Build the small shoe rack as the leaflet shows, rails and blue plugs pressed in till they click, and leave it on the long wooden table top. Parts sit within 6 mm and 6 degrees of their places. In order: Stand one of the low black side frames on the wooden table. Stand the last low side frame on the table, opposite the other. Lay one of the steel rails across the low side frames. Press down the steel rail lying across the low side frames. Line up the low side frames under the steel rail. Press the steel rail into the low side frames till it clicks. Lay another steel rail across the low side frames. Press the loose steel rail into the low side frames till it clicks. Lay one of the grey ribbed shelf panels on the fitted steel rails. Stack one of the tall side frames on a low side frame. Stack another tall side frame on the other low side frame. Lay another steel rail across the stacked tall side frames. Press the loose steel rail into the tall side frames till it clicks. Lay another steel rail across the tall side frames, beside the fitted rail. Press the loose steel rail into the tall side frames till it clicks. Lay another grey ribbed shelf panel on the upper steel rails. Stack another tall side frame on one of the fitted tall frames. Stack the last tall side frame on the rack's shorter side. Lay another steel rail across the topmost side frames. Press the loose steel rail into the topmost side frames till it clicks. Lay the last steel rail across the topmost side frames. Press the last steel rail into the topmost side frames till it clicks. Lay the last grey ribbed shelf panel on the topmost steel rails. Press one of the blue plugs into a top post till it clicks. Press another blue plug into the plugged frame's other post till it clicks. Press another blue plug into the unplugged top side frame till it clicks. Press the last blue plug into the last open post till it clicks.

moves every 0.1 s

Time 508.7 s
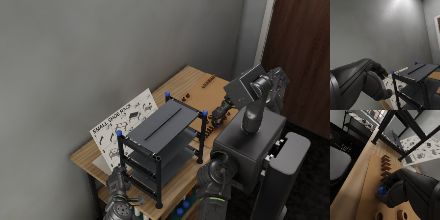C543 R580851599500600499412500452015t513526604i520555605m504554605r492534551l482533545e639755580 L470750430527566570550552431031t508482604i518439605m504438605r492466556l482467550e529761353

Rt500518494i499490497m501492497r500500498l500500498
Rt500517494m501493497r500501498l500501498
R500497499t501514496i498492498m500494498r500501498
R501493499t501511497i498495499m500496499r500501498
R501488500t501510498l500501499
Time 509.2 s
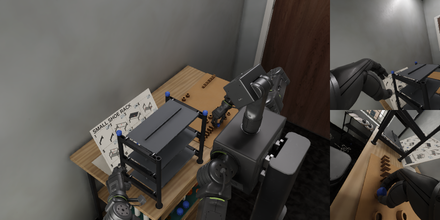C543 R579850599500600499412500452017t511525604i520554605m505554605r492535548l482534543e639755580 L469750430527566570550552431031t508482604i518439605m504438605r492466556l482467550e529762353

R501483500t502510497r500501499
R500478500m500496498
R500473500
R500476499
R501484500t502513496i499493498m500495498
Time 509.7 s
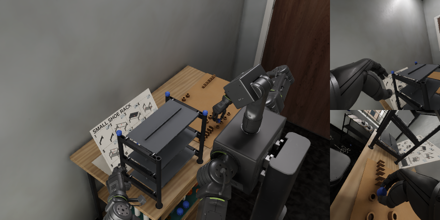C543 R579840599500600500412500452017t512525604i520555605m505555605r492536547l482535542e643751578 L470750430527566570550552431031t508482604i518439605m504438605r492466556l482467550e529761353

R501493499t502515495i499492497m500494497
Rm500493497
Rt502517495i499490497m499492497
Rt502518494m499491497
R500496499t503519493i499489497
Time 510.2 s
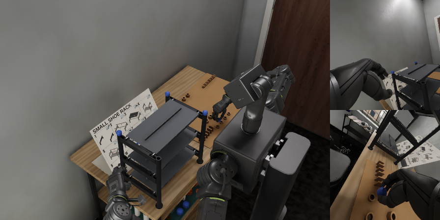C543 R579840599500600499412500452016t512525604i520554605m505554604r492536547l482535542e644750578 L470750430527566570550552431031t508482604i518439605m504438605r492466556l482467550e529761353

R500476499501500501500
R500453499502499501500t502518494i498490497m500492497
R501435499503500502500t502516495i498491497
R501429497503500502500t502518494i498490497
R498428494503500503500
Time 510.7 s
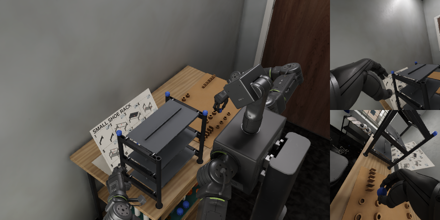C543 R579818599498600503412500452016t512525604i521554605m504554605r492536547l482535542e652744573 L470750430527566570550552431031t508482604i518439605m504438605r492466556l482467550e529761353

R495428490503500503500t503520493i498489496m500491496e524487482
R491430484503501504500t503519494i498490497m500491497e522493482
R488433478503501504500e519494483
R484437471502500504500t503517494m500492497
R480440466501499504500
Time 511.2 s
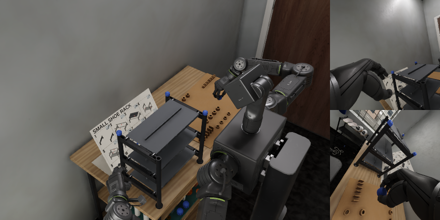C543 R574790591493599508412498452016t512525604i521554605m505554605r492536547l482535542e661739566 L470749429527566570550552431031t508482604i518439605m504438605r492466556l482467550e529762353

R476445461499497503500t502515495i498491497m500493497
R473450457498496502500t502514495
R470456453496494500500t502514496m500494498
R467461449495493498500
R465467446495492497500t502517494m500493497
